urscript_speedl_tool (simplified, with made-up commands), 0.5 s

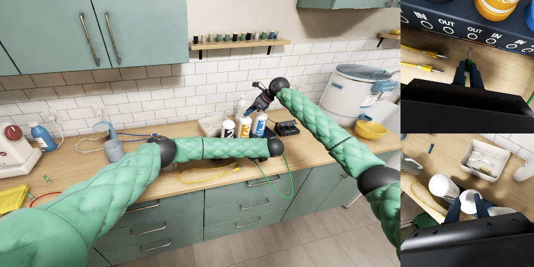R 256 492 811, -51 82 27, 47 0 88, 32. L 283 698 678, -21 82 53, 93 0 37, 13. Base. Head 6 38. Camera 753, 0 62 79, 100 0 0

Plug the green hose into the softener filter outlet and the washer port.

right: speedl(in_tool([-0.015, -0.001, 0.027, 0.01, 0.00, -0.01]), a=5)
right: rq_move(181)
left: speedl(in_tool([0.020, 0.000, 0.033, -0.01, -0.02, -0.01]), a=5)
left: rq_move(255)
set_base([0.000, 0.000, 0.000])
set_head([0.00, 0.00])
